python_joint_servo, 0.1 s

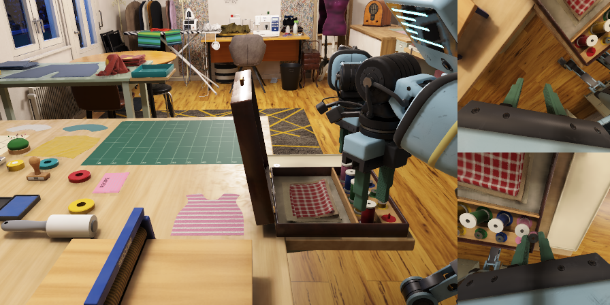R joints 147 36 -90 121 112 -92 60, 399 -121 91, 1 -2 -100, 44 -90 2, 20. L joints 150 56 -84 105 113 -112 -3, 455 300 182, 0 -1 -100, -84 -54 0, 42. Torso joints 294. Base. Camera 652 885 523, 7 -91 -40, -100 -6 -3
right.servo_j([2.562, 0.622, -1.576, 2.119, 1.954, -1.613, 1.045])
right.gripper.move(0.020)
left.servo_j([2.619, 0.984, -1.461, 1.838, 1.968, -1.955, -0.056])
left.gripper.move(0.042)
torso.move(0.294)
base.move(0.000, 0.000, 0.000)

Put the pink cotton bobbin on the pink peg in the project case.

right.servo_j([2.588, 0.596, -1.580, 2.160, 1.981, -1.585, 1.263])
right.gripper.move(0.017)
